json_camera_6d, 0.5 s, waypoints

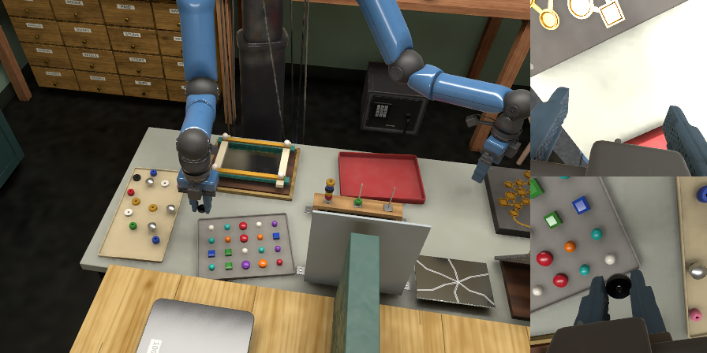R -168 79 1236, -1 68 73, -99 -12 10, 24. L 623 -24 1311, -1 68 73, -71 51 -49, 94. Base. Camera 1078, 0 -68 -73
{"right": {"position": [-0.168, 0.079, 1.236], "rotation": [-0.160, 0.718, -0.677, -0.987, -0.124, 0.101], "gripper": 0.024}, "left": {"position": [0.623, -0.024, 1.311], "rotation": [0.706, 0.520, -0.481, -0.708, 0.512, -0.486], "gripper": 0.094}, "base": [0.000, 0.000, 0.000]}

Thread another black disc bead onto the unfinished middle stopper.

{"right": {"position": [-0.050, 0.048, 1.228], "rotation": [-0.162, 0.689, -0.707, -0.987, -0.104, 0.125], "gripper": 0.014}, "left": {"position": [0.623, -0.024, 1.311], "rotation": [0.706, 0.520, -0.481, -0.708, 0.512, -0.486], "gripper": 0.094}, "base": [0.000, 0.000, 0.000]}
